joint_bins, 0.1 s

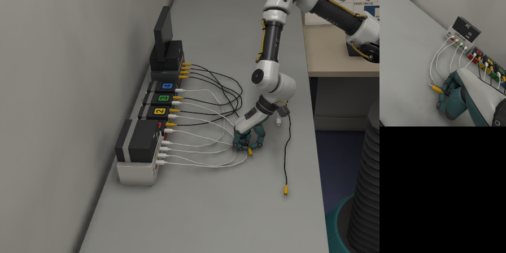R joints -15 130 112 -113 41 -74, 481 -391 847, 10 10 -99, 70 -71 0, 0, tips 18 35 106, 19 55 107, 6 43 74, -10 40 66, -22 39 59. Torso joints 193. Base. Camera 1413 204 1815, -59 -52 -62, -61 79 -8

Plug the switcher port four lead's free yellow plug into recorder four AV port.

128 128 128 128 128 128 1 128 129 128 128 128 128 128 128 128 128 128 128 128 128 128 128 128 128 128
